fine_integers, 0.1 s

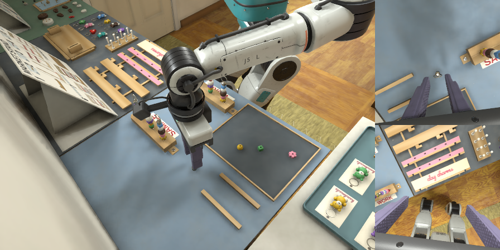R 367 69 262, 0 0 -100, 0 -100 0, 128. L 394 593 61, -1 0 -100, 22 -98 0, 34. Base. Camera 423 913 565, -5 -64 -77, -98 18 -8
36674,6874,26175,-31412,14,-23,12800,39378,59309,6096,31207,3459,-107,3449,0,0,0

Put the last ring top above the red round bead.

36671,6887,26171,-31414,12,-23,12800,39471,59271,4296,31191,3595,-107,3449,5,0,-1
